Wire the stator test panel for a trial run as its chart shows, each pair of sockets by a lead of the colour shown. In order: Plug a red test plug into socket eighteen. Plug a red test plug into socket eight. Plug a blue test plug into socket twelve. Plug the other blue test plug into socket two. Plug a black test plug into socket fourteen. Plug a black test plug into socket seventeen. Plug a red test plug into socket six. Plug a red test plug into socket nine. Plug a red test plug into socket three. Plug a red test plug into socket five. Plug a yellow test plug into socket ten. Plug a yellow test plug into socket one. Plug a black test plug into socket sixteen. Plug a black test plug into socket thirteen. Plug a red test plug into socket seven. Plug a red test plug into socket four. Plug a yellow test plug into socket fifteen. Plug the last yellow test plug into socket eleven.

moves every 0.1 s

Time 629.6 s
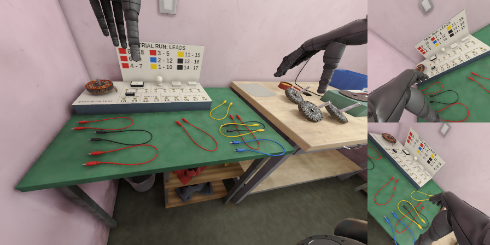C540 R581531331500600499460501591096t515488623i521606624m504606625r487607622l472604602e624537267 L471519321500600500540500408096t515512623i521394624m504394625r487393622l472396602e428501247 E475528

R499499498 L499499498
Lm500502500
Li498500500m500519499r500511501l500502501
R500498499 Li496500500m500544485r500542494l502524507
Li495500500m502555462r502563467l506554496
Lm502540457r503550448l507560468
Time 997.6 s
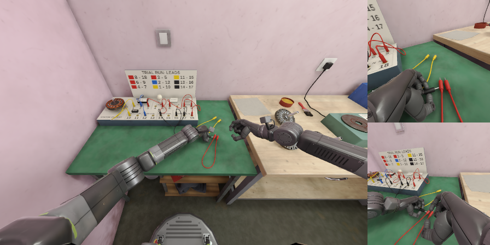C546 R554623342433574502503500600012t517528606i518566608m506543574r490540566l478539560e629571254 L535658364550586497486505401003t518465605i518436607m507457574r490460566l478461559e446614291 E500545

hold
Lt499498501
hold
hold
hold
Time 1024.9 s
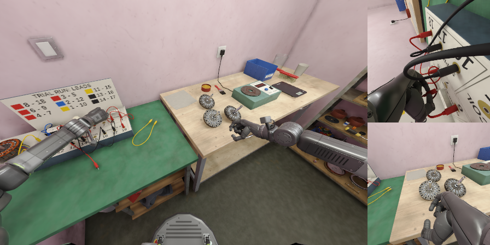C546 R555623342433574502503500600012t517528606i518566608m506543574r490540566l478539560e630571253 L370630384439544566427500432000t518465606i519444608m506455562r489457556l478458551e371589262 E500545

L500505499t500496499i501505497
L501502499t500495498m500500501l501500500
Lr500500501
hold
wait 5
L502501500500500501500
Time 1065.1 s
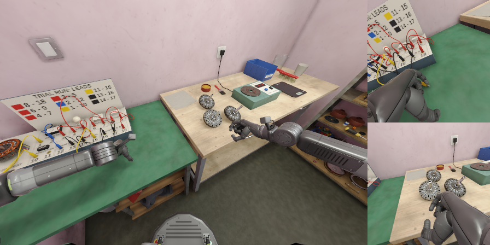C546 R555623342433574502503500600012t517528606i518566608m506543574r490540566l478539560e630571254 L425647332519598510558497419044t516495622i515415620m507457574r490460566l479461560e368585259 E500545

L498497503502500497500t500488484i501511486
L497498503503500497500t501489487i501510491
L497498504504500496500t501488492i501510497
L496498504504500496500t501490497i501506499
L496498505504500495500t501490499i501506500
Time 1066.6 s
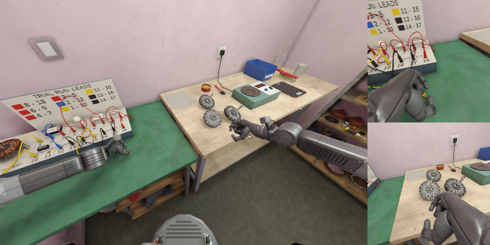C546 R555623342433574502503500600012t517528606i518566608m506543574r490540566l478539560e630571254 L421648339540587528558500419010t518471606i518435608m506457574r490460566l479461559e365582251 E500545

L499502501502500498500
L499500501501500499500
hold
hold
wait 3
L501500500
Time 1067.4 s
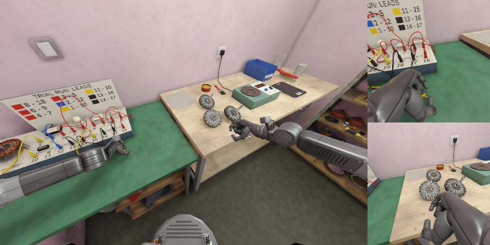C546 R555623342433574502503500600012t517528606i518566608m506543574r490540566l478539560e630571254 L420649340541587529558500419011t518472606i517434608m506457574r490460566l479461559e365582251 E500545

hold
hold
hold
L499491501500506500500
L498481501500513500500
L495469501500518500500
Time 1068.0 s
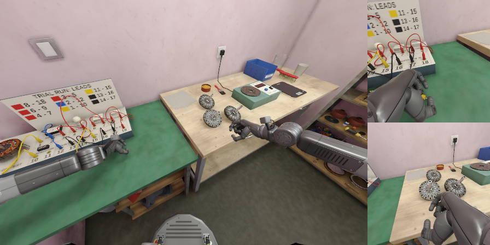C546 R555623342433574502503500600012t517528606i518566608m506543574r490540566l478539560e630571253 L420646340543587526552500414011t518472606i517434608m506457574r490460566l479461559e364579250 E500545

L492463501500518500500
L485467502500518500500
L480479502500519500500
L481503503500519499500
L486526503500519499500
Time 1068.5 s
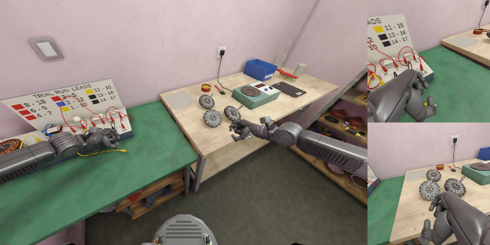C546 R555623342433574502503500600012t517528606i518566608m506543574r490540566l478539560e630571254 L413635340549587511522500403011t518472606i517434608m506457574r490460566l479461559e360568245 E500545

L493537502500517500500
L496537501500517501500
L499530500500517501500
L500522500500517500500
L500513500501513500500
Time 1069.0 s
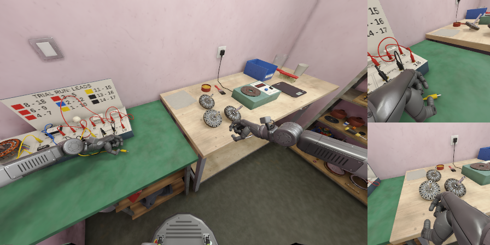C546 R555623342433574502503500600012t517528606i518566608m506543574r490540566l478539560e630571253 L411651340550587496494499400011t518472606i517434608m506457574r490460566l479461559e363576251 E500545

L501506499
L501502499
hold
hold
hold
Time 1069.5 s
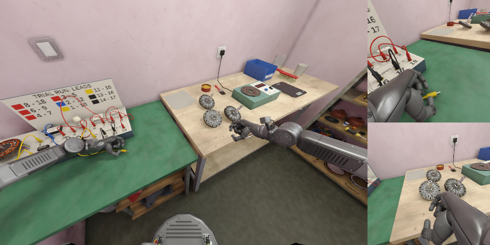C546 R555623342433574502503500600012t517528606i518566608m506543574r490540566l478539560e630571254 L411653340549587494488500401011t518472606i517434608m506457574r490460566l479461559e364578252 E500545

Le501506498
Le501510495
Le502513494
Le503515494
Le503515493
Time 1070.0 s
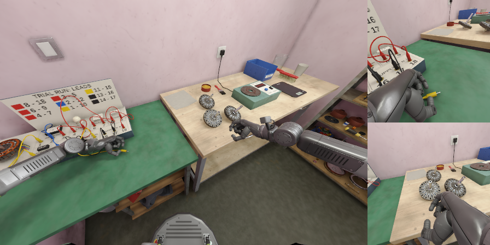C546 R555623342433574502503500600012t517528606i518566608m506543574r490540566l478539560e630571254 L412653340549587494488500401011t518472606i517434608m506457574r490460566l479461559e365583250 E500545

Le504516493
Le505518493
Le506519493
Le507521493
Le509522493
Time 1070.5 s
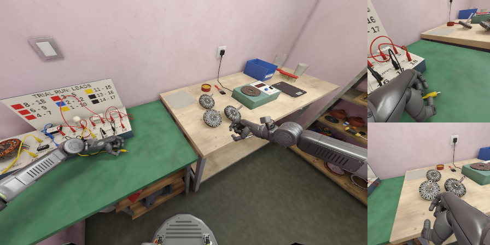C546 R555623342433574502503500600012t517528606i518566608m506543574r490540566l478539560e630571253 L411653340549587494488500401011t518472606i517434608m506457574r490460566l479461559e367591246 E500545

Le511525493
Le513526493
Le515528494
Le516526495
hold
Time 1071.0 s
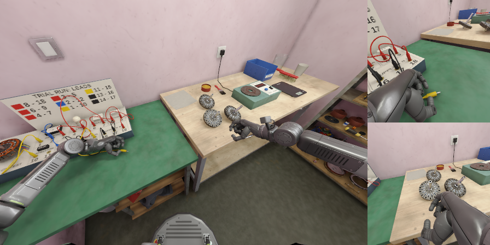C546 R555623342433574502503500600012t517528606i518566608m506543574r490540566l478539560e630571254 L411653340550587494488500401011t518472606i517434608m506457574r490460566l479461559e374604243 E500545

hold
hold
L500506500500502499500
L500513500499502499500
L501514499
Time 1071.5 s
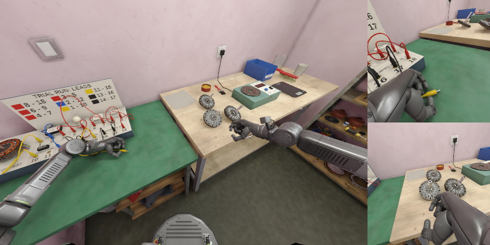C546 R555623342433574502503500600012t517528606i518566608m506543574r490540566l478539560e630571254 L411656340550586493486500401011t518472606i517434608m506457574r490460566l479461559e376607243 E500545

L501509500500501500500t500498500i501503500
L500505500t500495500i501505500
hold
L500501500i500505500
L500502500i500505500
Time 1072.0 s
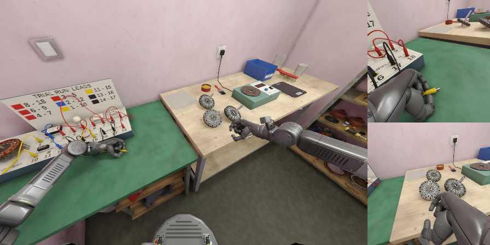C546 R555623342433574502503500600012t517528606i518566608m506543574r490540566l478539560e630571254 L411658340550586493486500401003t518467606i518440608m506457574r490460566l479461559e377608243 E500545

Lt499499500i500505500
L500503499t499498500i500505500
Lt500501500i500501500
Lt500497498i501504498m500500499r500500499l500500499
Lt500493497i501507496m500500497r500500497l500500497
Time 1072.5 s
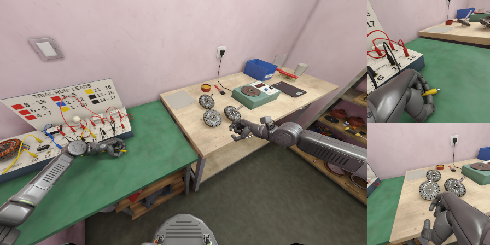C546 R555623342433574502503500600012t517528606i518566608m506543574r490540566l478539560e630571254 L411658341550586493486500401001t518466605i519443607m506457574r490460565l478461559e377608244 E500545

Lt501490496i502509495l501500497
Lm500500497r500500497
L500500499i501508496m500500497r500500497l501499498
L500496499m501500497l501500498
L500490499i501509496m501500497r500500497l500500498
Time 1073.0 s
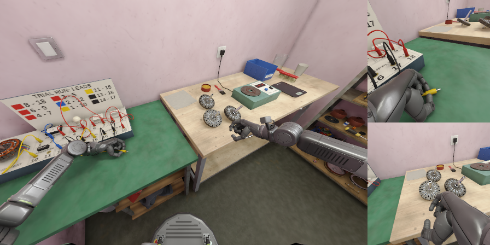C546 R555623342433574502503500600012t517528606i518566608m506543574r490540566l478539560e630571253 L411658340550586493486500401000t518465606i519444607m507457569r490460561l479460555e377608243 E500545

L499483499t500493497i501508497m500500497l500500498
L497475498501501503500t500495498i501505498m500500497r500499497l500500498
L494467497501503509500t500496499m500500497l500499498
L489460494503507516500t500495498m500499498
L481454489504509522500t500494498i501506497m500499498r500499499l500499499
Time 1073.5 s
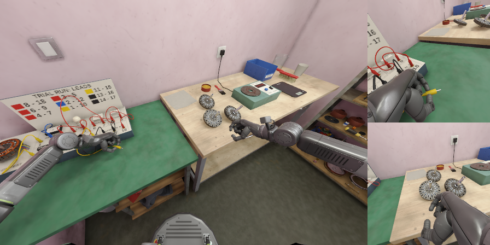C546 R555623342433574502503500600012t517528606i518566608m506543574r490540566l478539560e630571253 L408643338536593493480500402000t517465606i519444608m507456564r490459558l478459552e371599242 E500545

L470455483506510524500t501493497i501507497r500499499l500499499
L462462478506510525500t501492496i501508496m500499499
L459472477507510523500t502491495i502509495r499499499e481447475
L463481480506510520500t501490495e491472475
L466488483506509518500r500499499e502508474
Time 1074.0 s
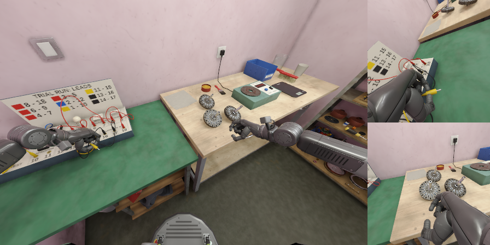C546 R555623342433574502503500600012t517528606i518566608m506543574r490540566l478539560e630571254 L388629329497600501464500407001t517465606i519444608m507455563r490458556l478458551e361577233 E500545

L461491482507508519500r500499499e508526470
L453492480509509521500e512531465
L446494480511510523500e514527464
L444495482512510523500
L442497487513510523500
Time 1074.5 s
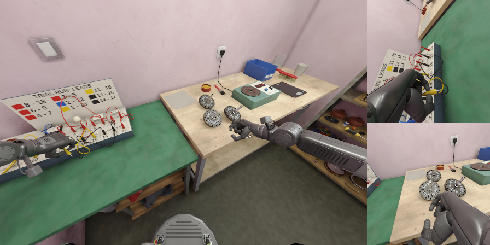C546 R555623342433574502503500600012t517528606i518566608m506543574r490540566l478539560e630571254 L363625321464591522449501414001t517465606i519444608m507455563r490457556l478458551e367590217 E500545

L442498493513510523500
L443500501514511522500t502491496i501508495
L444501509515511522500t501494497i500505497
L447502516516511521500t501495498i500504498
L452504521517510521500
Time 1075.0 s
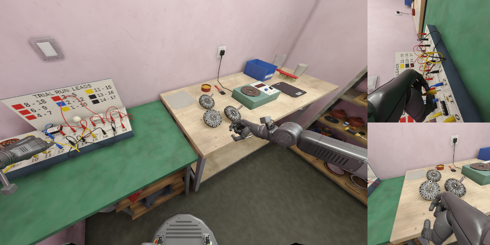C546 R555623342433574502503500600012t517528606i518566608m506543574r490540566l478539560e630571254 L334625325443564551434501425001t517465606i519444608m507455563r490457556l478458551e371596212 E500545

L462508521516509519500
L473513518514508516500i501505497
L485514513510506511500t501494497i501506497
L494513508t501495498i501505498
L499509503
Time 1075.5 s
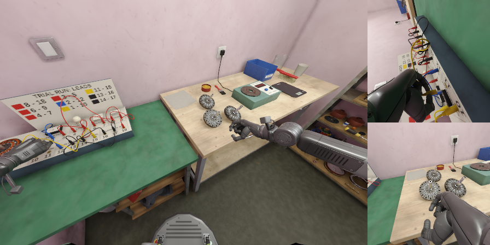C546 R555623342433574502503500600012t517528606i518566608m506543574r490540566l478539560e630571254 L324630333438542566427500432001t517466607i519444608m507455563r490457556l478458551e376607221 E500545

Lr500500501
L501501500
hold
hold
L501501500500500496500
L501503501499500492500
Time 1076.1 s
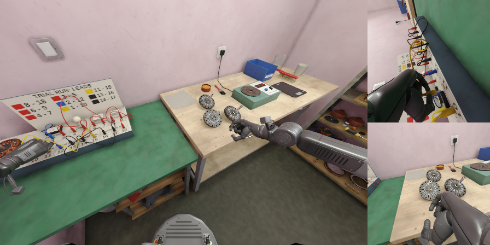C546 R555623342433574502503500600012t517528606i518566608m506543574r490540566l478539560e630571254 L324632333440544566427502432001t517466607i519444608m507455563r490457557l478458551e377608221 E500545

L502504501499500489500
L502504501499500490500
L502506500499500493500
L501507500
L501506500e500501501
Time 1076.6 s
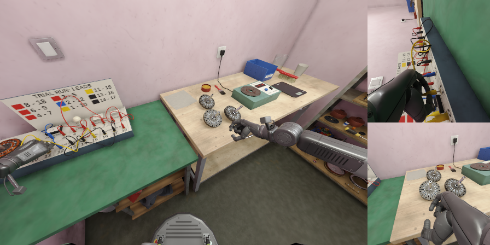C546 R555623342433574502503500600012t517528606i518566608m506543574r490540566l478539560e630571254 L325635333445552566428510432001t517466607i519444608m507455563r490457557l478458551e376608224 E500545

hold
L500502500500500500500t502494497
Li501506497r500500499
Lt502492496i501507496
hold
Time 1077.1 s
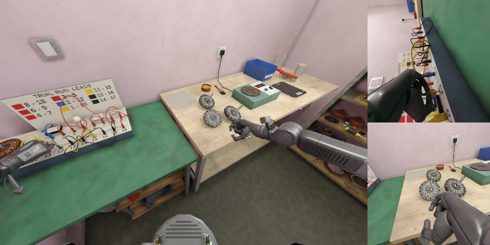C546 R555623342433574502503500600012t517528606i518566608m506543574r490540566l478539560e630571254 L324635333445552566428510432001t517466607i519444608m507455563r490457556l478458551e376608224 E500545

Lt503490495i502508495
L500503501t504484491i503514491m500500501r500500501
L501505501t505476484i505521484
L501508500t505475482i505522482
L501511500t505474482i505523482m500500499r500500499
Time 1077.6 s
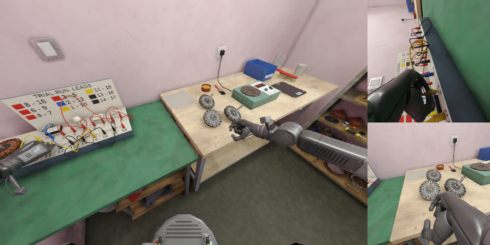C546 R555622342433574502503500600012t517528606i518566608m506543574r490540566l478539560e630571254 L324636333445552566428510432000t517465606i519444608m507455564r490457557l478458551e376609224 E500545

L500512501
L500517500t504475483
L499520499
L499523498
L498523499
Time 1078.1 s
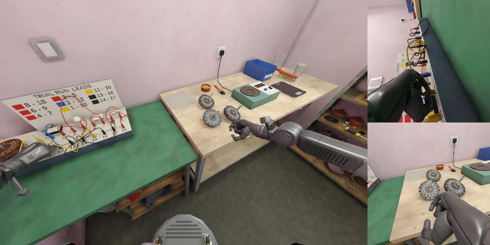C546 R554623343433574503503500600012t517528606i518566608m506543574r490540566l478539560e629571255 L323639333445551566428511432000t514464605i518443609m507455563r490457556l478458551e377611226 E500545

L498525499
L498525499
hold
hold
hold
hold
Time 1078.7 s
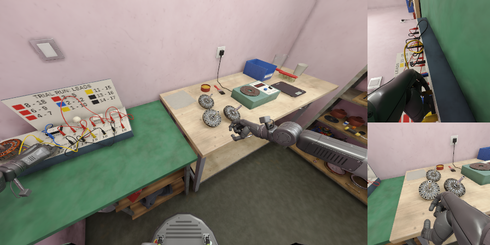C546 R554623343433574502503500600012t517528606i518566608m506543574r490540566l478539560e628571255 L323640333445551567427511432000t512463604i518443609m507455563r490457556l478458551e377612228 E500545

L500508501
L502498503t507482490i505520486e495494493
L502497503t502494497i501508496e496494494
Lt499500499i500499500e498497497
L501498502t499501499
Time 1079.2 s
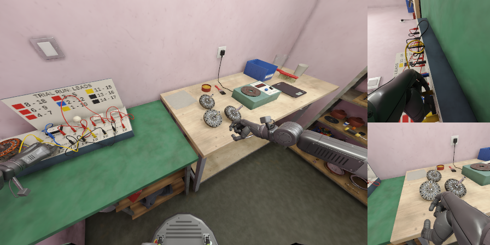C546 R555622342433574503503500600012t517528606i518566608m506543574r490540566l478539560e630571254 L325640332446552566427510432000t512464605i518442609m507455563r490457556l478458551e378610225 E500545

Lt499502500i500498500
Lt499503500i499497500
Lt500505501i499493499m500501502r500501501l500501501
Lt503505501i499492499m500501506r500503503l500500503
Lt504502501i499493499m500502507r500502506l500501503
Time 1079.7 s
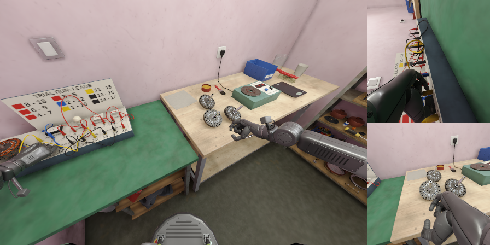C546 R555622342433574502503500600012t517528606i518566608m506543574r490540566l478539560e630571254 L324640332446552566427510432007t513470605i518439607m507456567r490460558l478459553e378610225 E500545

Lt504500501i499494500m500501507l501503504
L503497503t503502501i499492500m500500505r500500503l501502505
L506495500i499491500m500499504r500500502
L510493495499499500500t501503500i499491500r500500502l500499503
L515490488495497496500t500504500i498489501r500500502l500500502
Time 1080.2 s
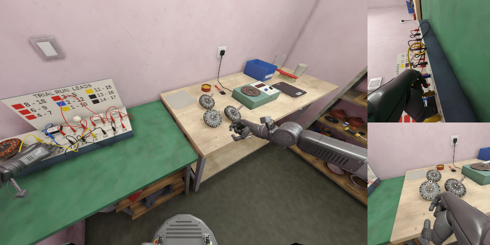C546 R555622342433574502503500600012t517528606i518566608m506543574r490540566l478539560e630571254 L327638330446553565428510432014t517473606i517431606m507456574r490460564l479461559e378610222 E500545

L519487480490494492500t500504500r500500502
L522481474486491486500t499506500i499493500r500500502
L525480470483489482500t499505500i500499500
L527480470482488479500t499506500i500499500
L528481470482488478500t500505500
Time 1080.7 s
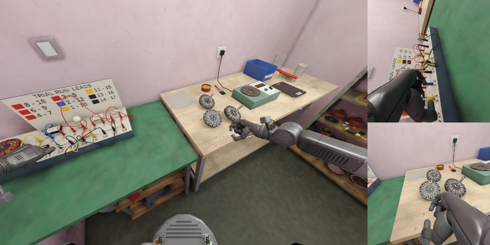C546 R555622342433574502503500600012t517528606i518566608m506543574r490540566l478539560e630571254 L338631316456580540442508419026t516481606i516423607m507456574r490460566l478461560e370592207 E500545

L531483473483487477500t499506502i499497502
L535486478484487476500t500504502e500495494
L540489486485488475500t499504504i499496505e500501501
L543491492486488475500t499503504e497498505
L545493498488488474500e495493507
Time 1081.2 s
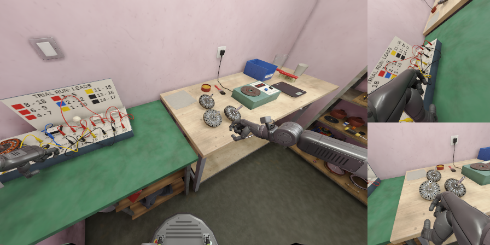C546 R555622342433574502503500600012t517528606i518566608m506543574r490540566l478539560e630571254 L358626306487599511463505407035t515488611i515418612m507456574r490460566l478461560e369588205 E500545

L545495500489488474500
L545496503490488473500
L546497504491488473500
L546497505492488472500
L545496505494488472500e501504502
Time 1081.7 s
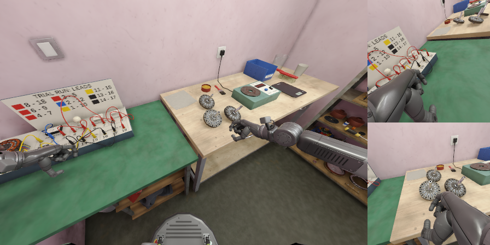C546 R555623342433574502503500600012t517528606i518566608m506543574r490540566l478539560e630571254 L382624306532595497484502401036t515488612i515418613m507456574r490460566l478461560e368587208 E500545

L542497506495488472500e503507499
L539498505497488473500e506512497
L531498505498490477500e507513495
L522499503499492482500e507512495
L512499502500495489500e505507497
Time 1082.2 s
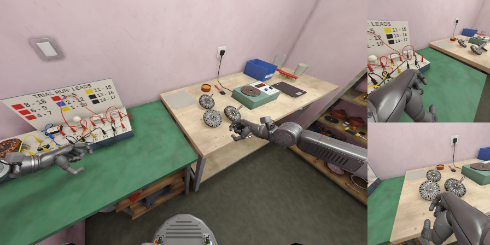C546 R555623342433574502503500600012t517528606i518566608m506543574r490540566l478539560e630571254 L399623308565576501502500400036t515488612i515418613m507456574r490460566l478461560e370592206 E500545

L506500501
hold
hold
hold
hold
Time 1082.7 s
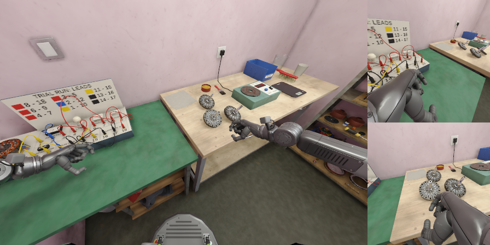C546 R555623342433574502503500600012t517528606i518566608m506543574r490540566l478539560e630571254 L400623308567574502503500400036t515488612i515418613m507456574r490460566l478461560e371593206 E500545

hold
hold
hold
hold
hold
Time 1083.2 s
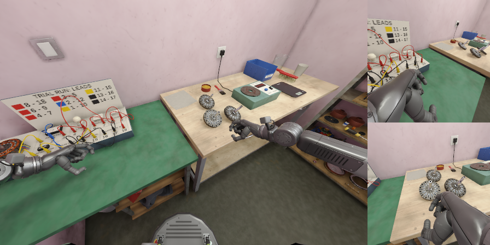C546 R555623342433574502503500600012t517528606i518566608m506543574r490540566l478539560e630571254 L400623308567574502503500400036t515488612i515418613m507456574r490460566l478461560e371593206 E500545

done
